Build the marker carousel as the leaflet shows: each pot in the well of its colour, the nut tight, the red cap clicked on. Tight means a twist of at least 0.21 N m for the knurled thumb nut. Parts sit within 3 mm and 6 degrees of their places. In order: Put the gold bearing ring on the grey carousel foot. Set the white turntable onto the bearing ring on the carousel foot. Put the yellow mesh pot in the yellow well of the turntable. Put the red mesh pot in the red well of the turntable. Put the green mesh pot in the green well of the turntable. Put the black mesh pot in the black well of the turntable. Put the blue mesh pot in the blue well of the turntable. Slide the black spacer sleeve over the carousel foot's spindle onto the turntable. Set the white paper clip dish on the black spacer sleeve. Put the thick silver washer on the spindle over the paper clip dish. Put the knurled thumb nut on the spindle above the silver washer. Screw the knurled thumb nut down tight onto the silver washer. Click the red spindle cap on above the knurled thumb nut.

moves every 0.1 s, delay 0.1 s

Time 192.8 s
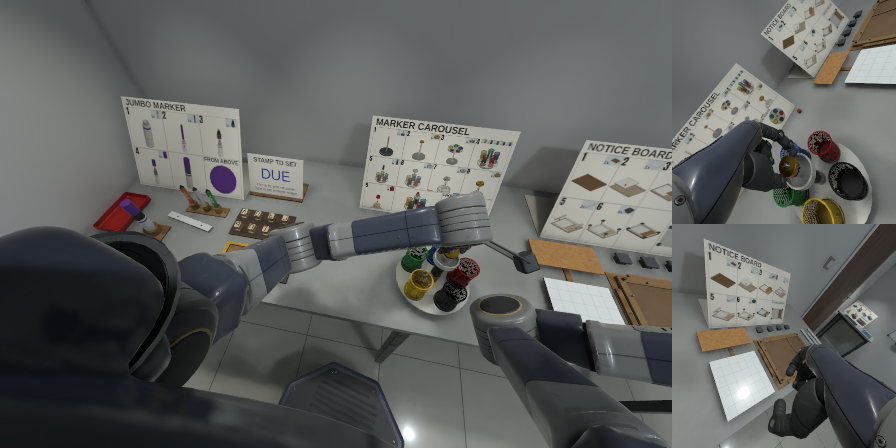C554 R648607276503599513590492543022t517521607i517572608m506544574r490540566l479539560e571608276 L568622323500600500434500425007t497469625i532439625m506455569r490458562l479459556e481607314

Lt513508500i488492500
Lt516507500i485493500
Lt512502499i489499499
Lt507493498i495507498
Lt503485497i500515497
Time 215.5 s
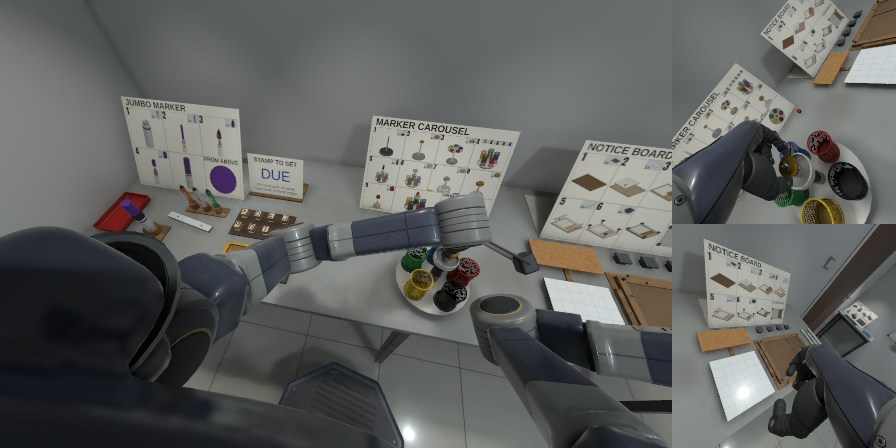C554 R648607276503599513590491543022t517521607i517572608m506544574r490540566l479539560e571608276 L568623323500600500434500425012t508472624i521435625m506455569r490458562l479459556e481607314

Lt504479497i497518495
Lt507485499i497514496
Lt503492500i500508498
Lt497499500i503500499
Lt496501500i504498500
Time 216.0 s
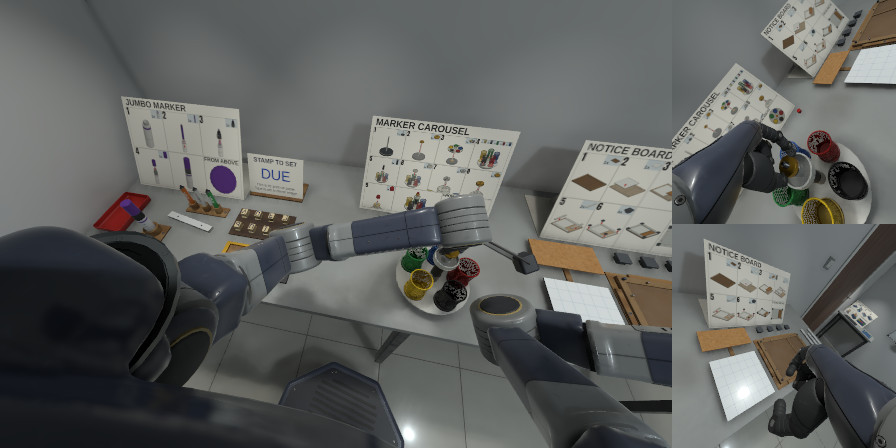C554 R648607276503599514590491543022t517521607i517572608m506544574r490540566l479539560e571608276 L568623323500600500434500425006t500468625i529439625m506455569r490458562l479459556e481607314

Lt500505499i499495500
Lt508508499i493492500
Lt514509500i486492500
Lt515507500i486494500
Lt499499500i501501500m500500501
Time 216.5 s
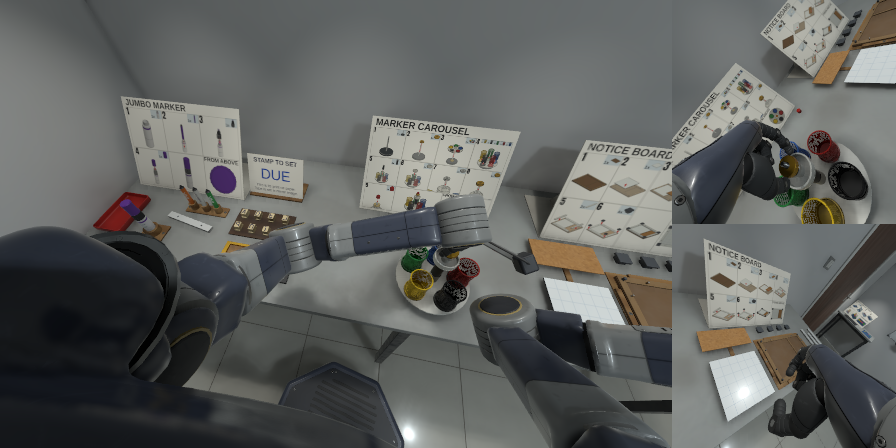C554 R648607276503599513590492543022t517521607i517572608m506544574r490540566l479539560e571608276 L568623323500600500434500425016t505475624i524431625m506455569r490458562l479459556e481607314

Lt504501500i497499500m500501504r500501503l500500501
Lt504501500i497499500m500501504r500502504l500500502
Lt507493500i494499500m500501503r500501503l500502503
Lt502493500i497503500
Li499504500
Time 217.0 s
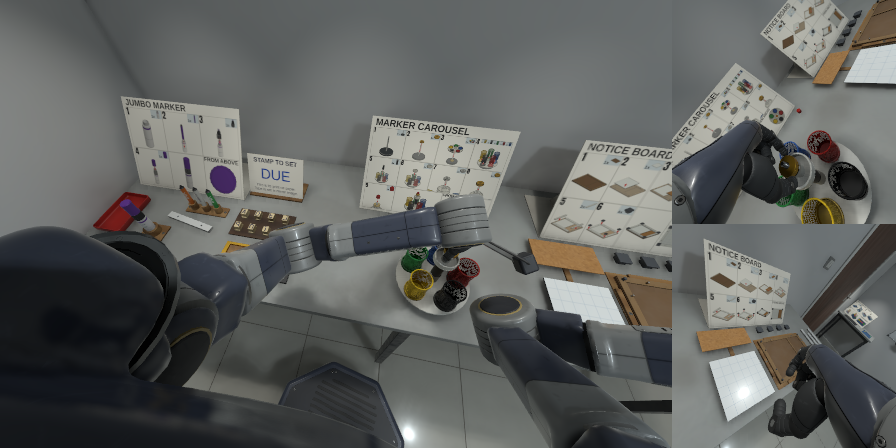C554 R648607276503599513590492543022t517521607i517572608m506544574r490540566l479539560e571608276 L568623323500600500434500425018t514476625i516429625m506456574r490460566l478460558e481607314

Lt501500499i500505500
Lt501496499i500502500
L499500500t501490497i501507498m500500499r500500499l501499499
Lt501483496i501511497m500500497r500500497l501499497
Lt502481495i502513496
Lm500500497r500500497l501500497
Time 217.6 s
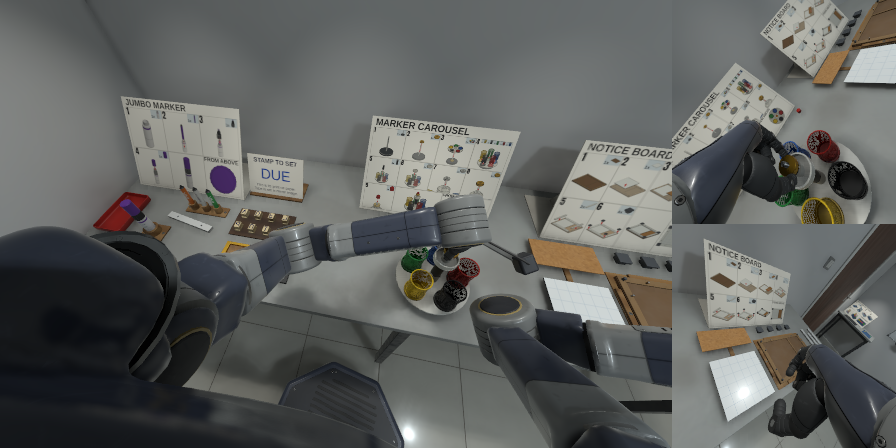C554 R648607276503599513590492543022t517521607i517572608m506544574r490540566l479539560e571608276 L568623323500600500434500425014t514473624i515432625m506456573r490460565l479461558e481607314

Lt502483496m500500497r500500497
Lt502488497i501509498m500500497l500500498
Lt501489498i500507499m500500497r500500497l500500498
Lt501491498i500506499m500500497l500499498
Lt502489497i501508498m500500497r500499497l500499498
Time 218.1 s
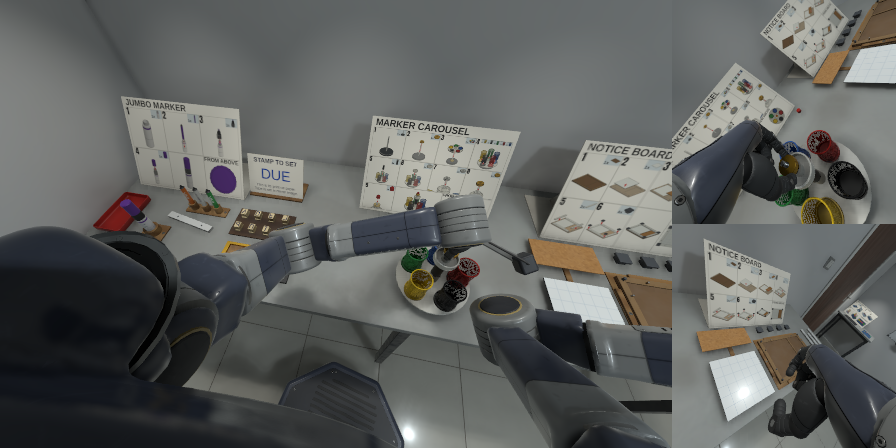C554 R648607276503599513590491543022t517521607i517572608m506544574r490540566l479539560e571608276 L568623323500600500434500425013t514473625i516432625m507456568r490460561l479460555e481607314

Lt502487497i501509498m500500497l500499498
Li501510498r500499498
Lt502486496i501510497m500499498r500499498l500499499
Lt502484496i502512497l500499499
Lr500499499
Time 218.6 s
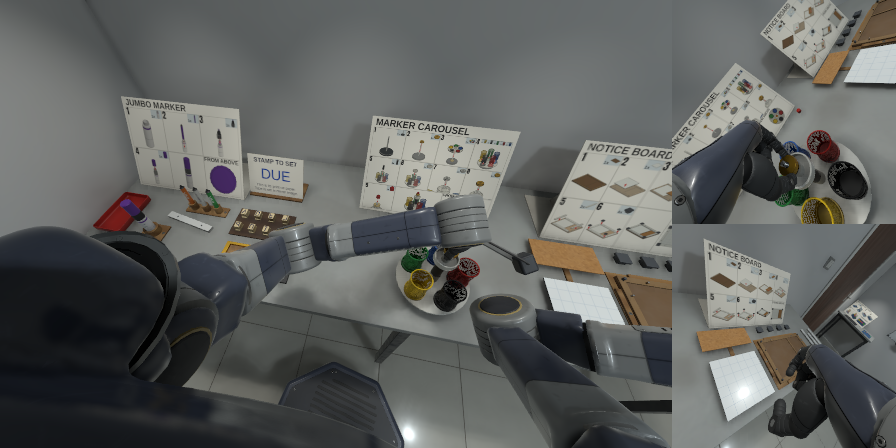C554 R648607276503599513590491543022t517521607i517572608m506544574r490540566l479539560e571608276 L568623323500600500434500425014t515473625i515432625m507456564r490459557l478459552e481607314

Lt502483496i502513497r500498499
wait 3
Lt502485496i502514496
Lt500498499i500502499m500500502r500501501l500500501
Lt500505500i500495500m500500503r500501502l500501502
Lr500501503
Lt501503500i499496500m500500502l501501502
Lm500500502r500500502
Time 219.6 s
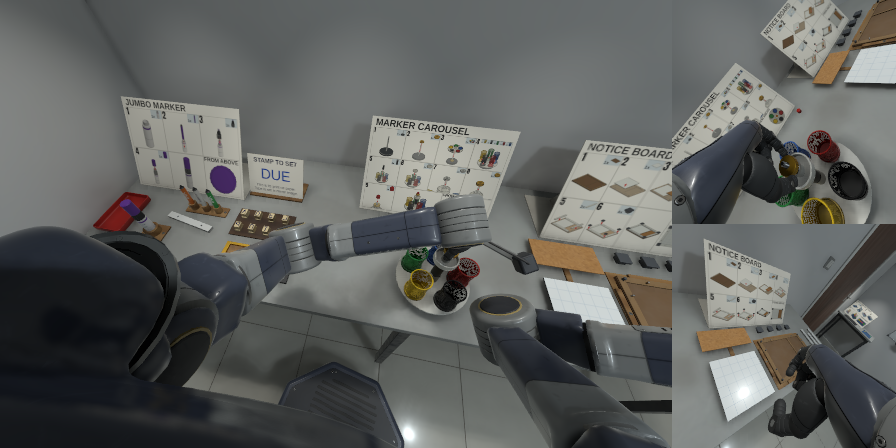C554 R648607276503599513590492543022t517521607i517572608m506544574r490540566l479539560e571608276 L568623323500600500434500425018t515476625i516430625m507455565r490458557l478459552e481607314

Lt502500500l501500502
Lt501497500i499503500m500500502r500500501
Lt501490499i501510499r500500501l500500501
Lt500483497i502517497
Lt501481496i503518496m500500501r500500501
Lt497483496l500500501
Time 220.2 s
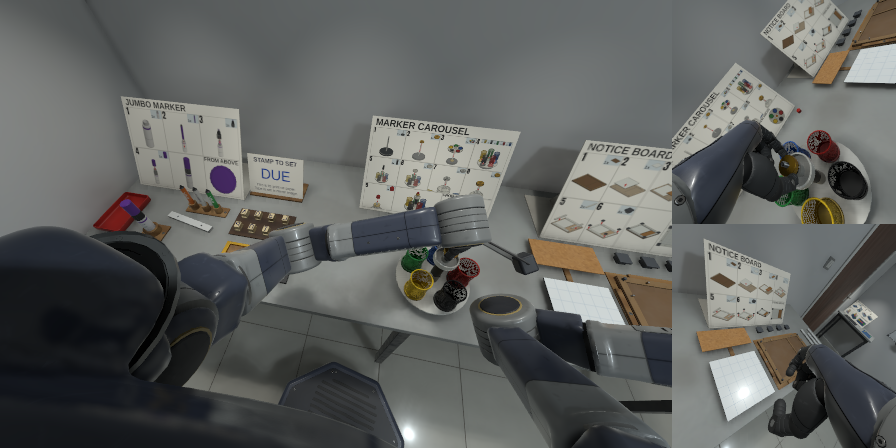C554 R648607276503599513590491543022t517521607i517572608m506544574r490540566l479539560e571608276 L568623323500600500434500425015t516474625i515432625m507455568r490458560l478459555e481607314

Lt497483496i504517496
Lt496482495i504517495
Lt496481496i504517495
Lt497479496i504518495m500500501
Lt498478496i503518495
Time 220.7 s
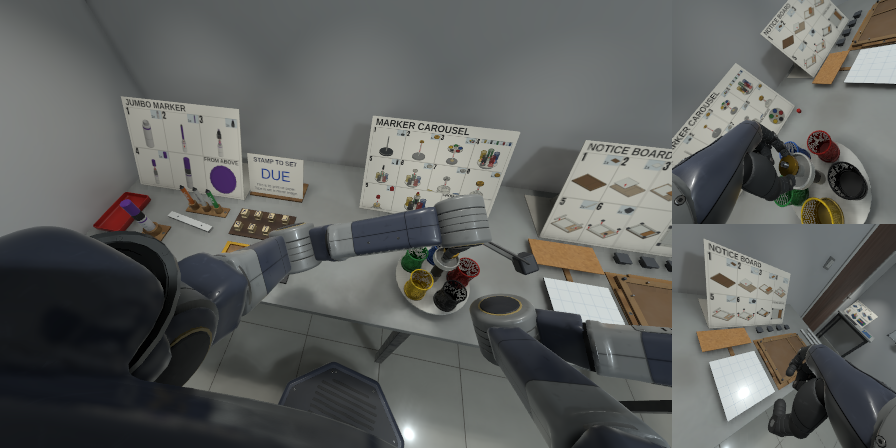C554 R648607276503599514590491543022t517521607i517572608m506544574r490540566l479539560e571608276 L568623323500600500434500425013t512473625i518434626m507455569r490458561l478459556e481607314

Lt500477497i502518495
Lt503478497i500518495
Lt505479497i498518495r500500501
Lt496498499i504501500
Lt495501499i505498500
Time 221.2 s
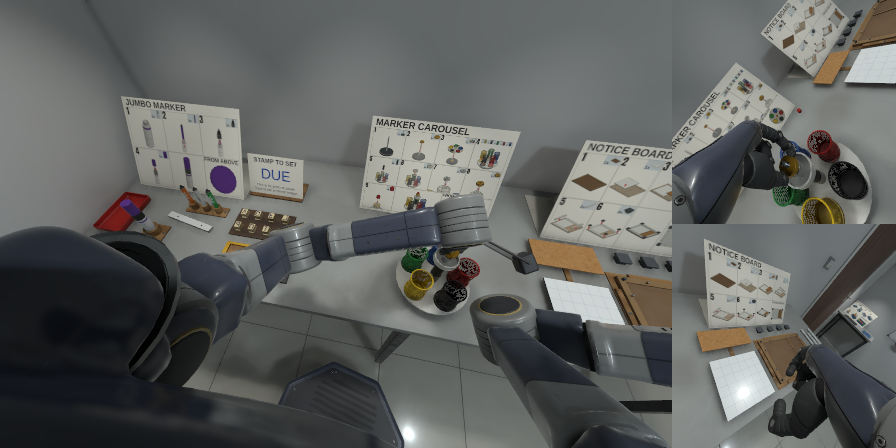C554 R648607276503599513590491543022t517521607i517572608m506544574r490540566l479539560e571608276 L568623323500600500434500425004t501467625i530439626m507456570r490458561l478459556e481607314

Lt497503500i502496500
Lt504507500i496492500
Lt513509501i488491500
Lt517508500i483492500
Lt515503500i487497500
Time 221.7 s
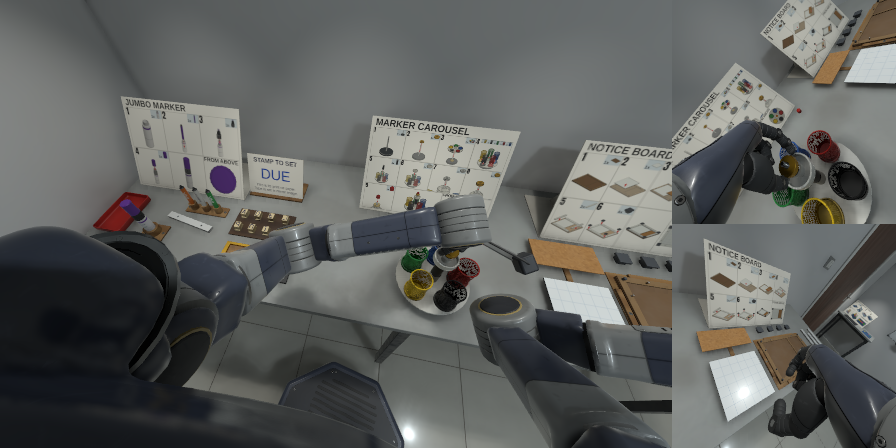C554 R648607276503599513590492543022t517521607i517572608m506544574r490540566l479539560e571608276 L568623323500600500434500425014t502472625i528432626m507456570r490458562l478459556e481607314

Lt508495499i494506499
Lt503486497i500515497
Lt501481496i502518496
Lt497483496i502517496
Lt497483496
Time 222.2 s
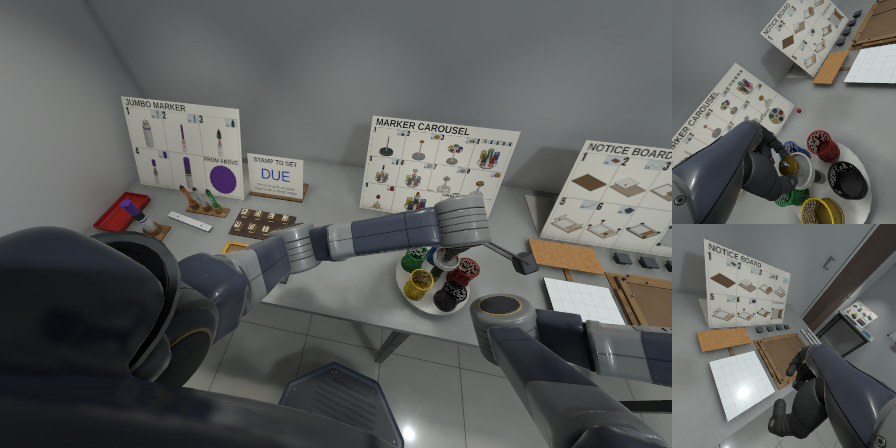C554 R648607276503599513590491543022t517521607i517572608m506544574r490540566l479539560e571608276 L568623323500600500434500425014t515473625i515433625m507456570r490458562l478459556e481607314

Lt497482495i503517495
Lt497481495i505517494
Lt497480496i506517495
Lt497479496i505518495
Lt497478496i502518495
Lt499478497i500518495
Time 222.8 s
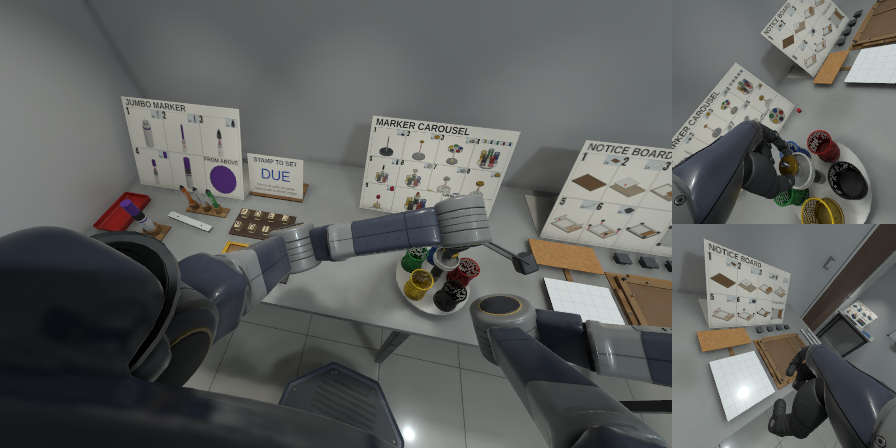C554 R648607276503599513590491543022t517521607i517572608m506544574r490540566l479539560e571608276 L568623323500600500434500425011t510472626i523435625m507456570r490458562l478459556e481607314

Lt500478497i498518495
Lt503484498i499513496
Lt498491498i501506498
Lt491497498i504499500
Lt491499498i503497500
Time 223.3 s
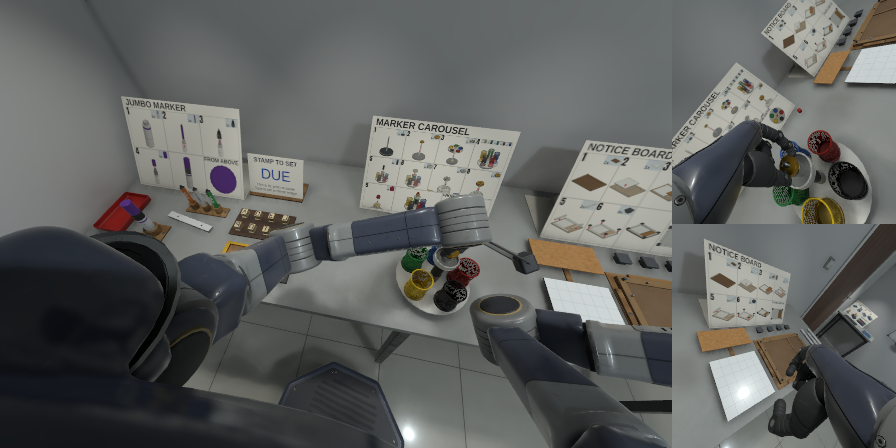C554 R648607276503599513590491543022t517521607i517572608m506544574r490540566l479539560e571608276 L568623323500600500434500425008t505470627i530439625m507456570r490458562l478459556e481607314

Lt498503499i498494500
Lt509507500i491491500
Lt515508500i485492500
Lt501500500i499500500
Lt500500501i500501500m500500501
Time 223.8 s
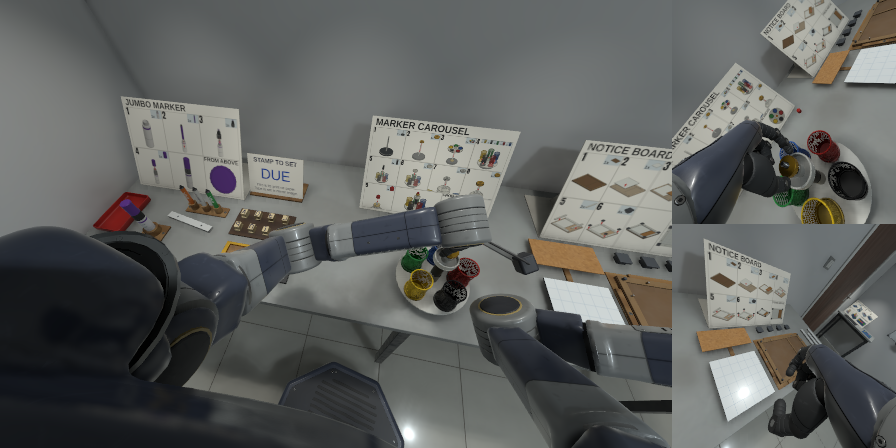C554 R648607276503599513590492543022t517521607i517572608m506544574r490540566l479539560e571608276 L568623323500600500434500425016t506474625i524430626m507456570r490458562l478459556e481607314

Lt507503499i494499500m500501504r500500502l500500502
Lr499500502
Li496498500
Lt503504500i500496501m499500504r500501501l500501501
Lt501512502i502488502m499500517
